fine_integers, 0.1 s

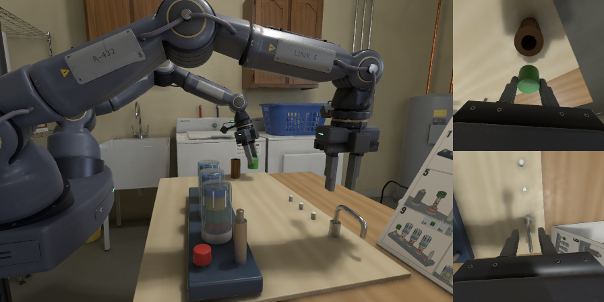R 672 -256 127, 0 7 -100, 100 -9 0, 36. L 658 188 89, 22 -21 -95, 70 71 0, 40. Base. Camera 315 -646 280, 27 95 -17, 96 -27 0
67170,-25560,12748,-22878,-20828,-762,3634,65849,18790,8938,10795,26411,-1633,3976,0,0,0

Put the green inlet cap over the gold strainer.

67187,-25565,12720,-22880,-20828,-772,3634,60502,14928,10568,11329,26256,-1734,54,2,-1,3
